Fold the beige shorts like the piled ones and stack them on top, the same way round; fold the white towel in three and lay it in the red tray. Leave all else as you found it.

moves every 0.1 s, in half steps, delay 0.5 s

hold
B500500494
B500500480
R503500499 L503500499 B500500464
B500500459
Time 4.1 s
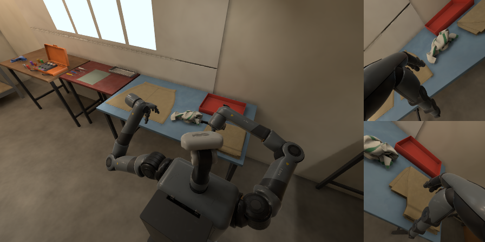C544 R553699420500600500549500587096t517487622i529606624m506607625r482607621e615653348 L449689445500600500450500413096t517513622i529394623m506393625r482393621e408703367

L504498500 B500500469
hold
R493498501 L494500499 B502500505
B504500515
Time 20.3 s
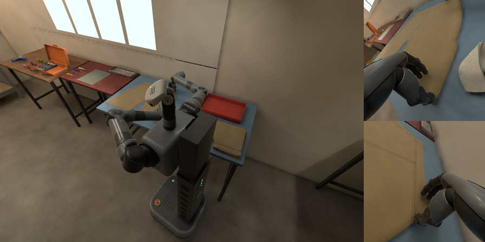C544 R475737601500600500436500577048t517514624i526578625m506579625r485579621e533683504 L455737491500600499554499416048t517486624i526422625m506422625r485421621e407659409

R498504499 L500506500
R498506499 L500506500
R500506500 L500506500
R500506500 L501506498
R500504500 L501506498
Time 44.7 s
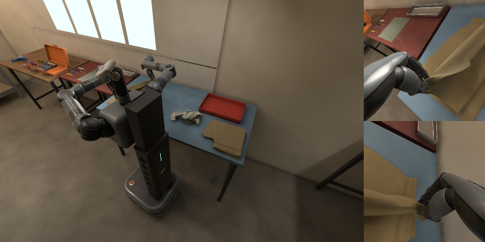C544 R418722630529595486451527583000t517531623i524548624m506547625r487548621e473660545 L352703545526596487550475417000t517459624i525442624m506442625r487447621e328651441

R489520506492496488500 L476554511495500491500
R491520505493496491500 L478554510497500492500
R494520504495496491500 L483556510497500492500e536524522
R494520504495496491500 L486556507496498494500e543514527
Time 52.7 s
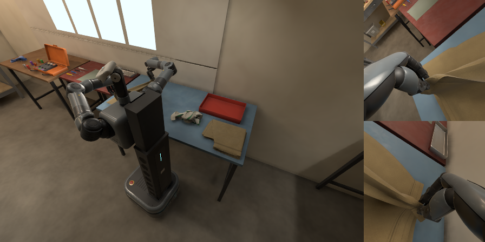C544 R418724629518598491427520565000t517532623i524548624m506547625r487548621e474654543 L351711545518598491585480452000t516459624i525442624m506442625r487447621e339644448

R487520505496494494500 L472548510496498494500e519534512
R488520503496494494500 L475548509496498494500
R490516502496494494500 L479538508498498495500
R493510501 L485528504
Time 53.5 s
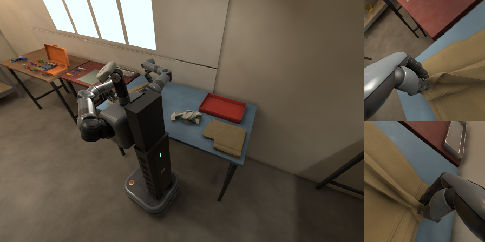C544 R413733631529595486424532557000t517532623i524549624m506547625r487548621e465671550 L339732550530594485584467456000t516459624i524442624m506442625r487447621e344661455

hold
Rt502527490i499485493m500494496r500502500 L498498499502500501500t504474487i499515494m500508495r500499500
Rt501513496i500500499m500507500r499507500 Lt502491495i500503498m500499498r499491501
Rt500494500i502519501m500522501r498525502 Lt501514500i501489500m500489499r498483501
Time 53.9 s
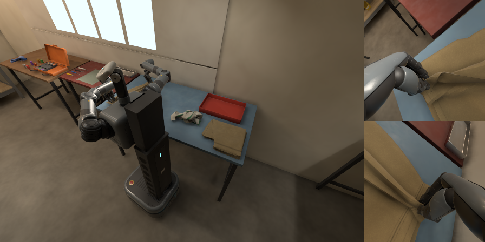C544 R412735631531594485424534556000t517532623i524549624m506547625r487548621e462673550 L338734551531594485583466456000t516459624i524442624m506442625r487447621e347665456

Rt499484501i502525500m500523501r498524500 Lt500524501i502483501m500483500r498480500
Rt499481501i502524499m500519500 Lt500526501i502481501m500485500r499487499
Rt499487500i501514499m500513499r499509498 L500500500t500515500i501489500r499492499
Rt500496499i500504499m500507499 Lt500505499i500497500m500497500
Rm500503500
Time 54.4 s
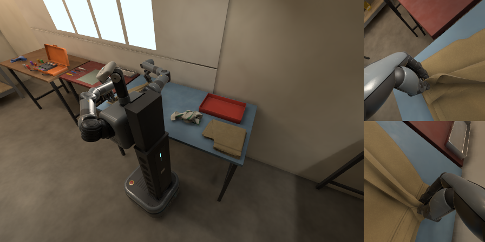C544 R412734631531594485424534556002t517533623i524552625m506551625r487552621e462673550 L338734551531594486583466456002t516459623i525442624m506440625r487443622e346665456

Rt500501500i500499500 Lt500499500r500499500
hold
R498500499501500503500 L500500500501500503500
R495502502504502506500 L495500502504504506500
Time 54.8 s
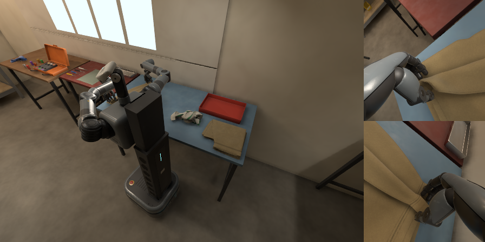C544 R412734631531594485424534556042t517517623i526577624m506574625r485575621e462673550 L338734551531594486583466456043t517483624i526423625m506424625r485426621e346665456

R491502505506504511500 L489502504507506509500
R485502509509504515500 L482502507511508516500e480502491
R480502511510504517500 L476502509513510516500e475506487
R477502512510506517500 L474502510513512516500
R476500511508508517500 L474500510511514516500
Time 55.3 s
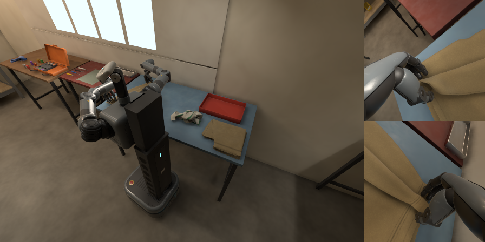C544 R412735631530594486424533556042t517517623i526576624m506576625r485576621e462673550 L338734551530594486584467456042t517482624i526424625m506424625r485424621e346665455

R476498511508508517500 L474498510509514515500
R476500511507508514500 L473500508509514515500
R475498513508508512500 L473500508510514513500
R472496514506508511500 L475498509508514512500
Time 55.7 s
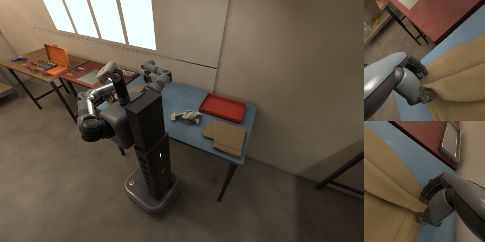C544 R409735633520598491423521560042t517517623i526576624m506576625r485576621e465673549 L334735552519598491583479449042t517482624i526424625m506424625r485424621e342665453

R473496512505508509500 L475494507506512511500
R475492513505508509500 L475490507504510511500
R476488511505510509500 L476486505504512511500
R479482508505512509500 L481482503506514511500
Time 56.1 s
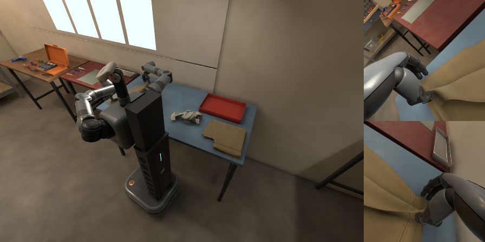C544 R403735636508600496425509565042t517517623i526576624m506576625r485576621e466674549 L327735555507600497579493439042t517482624i526424625m506424625r485424621e339665452

R485478504503514508500 L487476499504516511500
R491472501502514505500 L495472496503516508500
R493470497501512503500 L498470495502514505500
R495470496501512503500 L499470497501512503500e488474486
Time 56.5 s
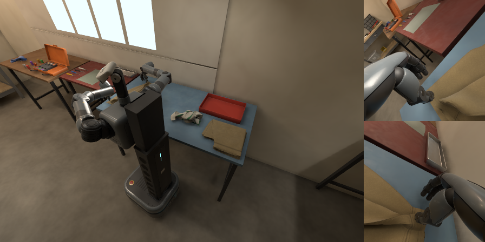C544 R397734639500600499428500570042t517517623i526576624m506576625r485576621e464677550 L321734557498600501573502432042t517482624i526424625m506424625r485424621e337664450

R496468494501512503500 L499470497501510503500
R496470494499510502500 L499470497499508502500
R498470495499508502500 L500470496499508502500
R495468496500508500500 L497468497499508502500
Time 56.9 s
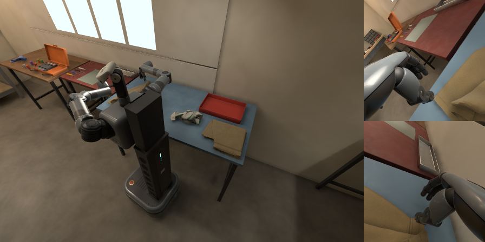C544 R393729641495600502436495576042t517518623i526576624m506576625r485576621e464675550 L318729557491599504564509424042t517482624i526424625m506424625r485424621e333661447

R496468494500508500500 L499470497499508502500
R496468494499506502500 L499470497501508503500
R498470495499506502500 L501470498502508501500
R498472495500506500500 L501472498500506500500
